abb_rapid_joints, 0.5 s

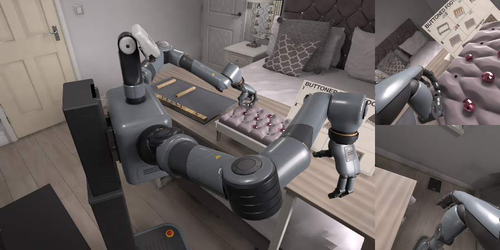R joints 102 100 -90 111 101 -96 120, 515 -393 243, 2 45 -89, 0 -89 -45, 96, tips 17 -13 122, 29 102 125, 6 107 124, -18 107 121. L joints 88 73 -90 116 59 -62 78, 624 174 147, 1 1 -100, -100 -8 -1, 7, tips 18 -30 107, 25 -61 109, 6 -45 63, -14 -42 57. Torso joints 622. Base. Camera -55 -713 767, 31 77 -56, 92 -38 -2
T_ROB_R: MoveAbsJ [101.7,99.6,-90.4,110.8,101.2,-96.1,120.4], vmax, fine, tool0;
T_ROB_R: g_MoveTo 96.0;
T_ROB_R: Set_thumb [17.3,-13.1,121.8];
T_ROB_R: Set_index [28.6,101.9,124.8];
T_ROB_R: Set_middle [5.6,106.8,124.4];
T_ROB_R: Set_ring [-18.0,106.9,120.7];
T_ROB_L: MoveAbsJ [87.8,73.2,-89.8,116.4,58.6,-62.0,78.3], vmax, fine, tool0;
T_ROB_L: g_MoveTo 7.0;
T_ROB_L: Set_thumb [17.6,-29.6,107.1];
T_ROB_L: Set_index [25.2,-60.9,108.7];
T_ROB_L: Set_middle [5.6,-45.3,63.2];
T_ROB_L: Set_ring [-13.5,-42.4,56.6];
Set_torso [622.1];
Set_base [0.0,0.0,0.0];

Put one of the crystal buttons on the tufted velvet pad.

T_ROB_R: MoveAbsJ [101.8,99.5,-90.4,110.7,101.2,-96.2,120.4], vmax, fine, tool0;
T_ROB_R: Set_thumb [17.0,-12.6,121.7];
T_ROB_R: Set_index [29.2,105.1,122.9];
T_ROB_R: Set_ring [-17.5,106.9,120.7];
T_ROB_L: MoveAbsJ [88.5,73.0,-91.2,116.3,58.2,-61.3,78.9], vmax, fine, tool0;
T_ROB_L: g_MoveTo 0.0;
T_ROB_L: Set_thumb [18.2,-30.5,106.6];
T_ROB_L: Set_index [25.2,-58.4,107.6];
T_ROB_L: Set_middle [5.6,-45.3,63.4];
T_ROB_L: Set_ring [-13.4,-42.0,56.8];
Set_torso [621.2];
